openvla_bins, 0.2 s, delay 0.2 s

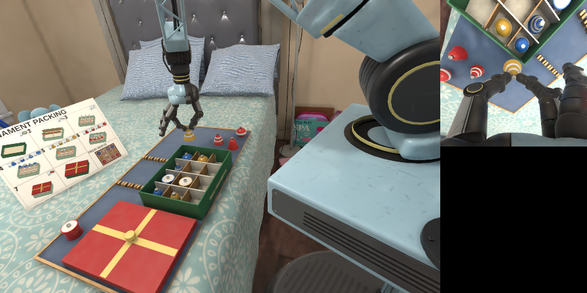R -131 -85 923, 4 85 53, -96 17 -21, 8, tips 0 -16 176, 30 103 172, 0 15 178, -30 102 173. Base. Camera 570, -12 -84 -54

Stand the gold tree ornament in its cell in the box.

134 148 97 125 114 121 0 128 128 128 128 129 128 128 128 128 128 129 128 128 128 128
